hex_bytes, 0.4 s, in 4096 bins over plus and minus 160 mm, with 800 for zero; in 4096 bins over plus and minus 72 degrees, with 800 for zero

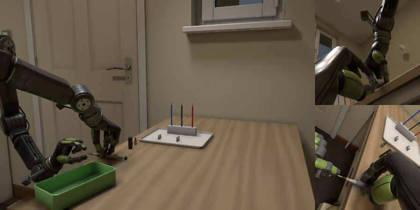R -178 303 859, 0 100 1, 50 0 87, 5, tips 12 34 124, 21 54 125, 4 55 124, -11 43 56, -22 42 51. L -253 308 882, 94 0 -34, 1 100 0, 6, tips 15 -31 124, 15 -62 126, 6 -43 75, -10 -40 66, -21 -39 60. Base. Camera 317, 0 17 99, 100 2 0

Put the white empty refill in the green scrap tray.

800800800800800800FFF8008008008008008008008008008008008008008008007F681E8C8800800800EE8800800800800800800800800800800800800800800800800800800
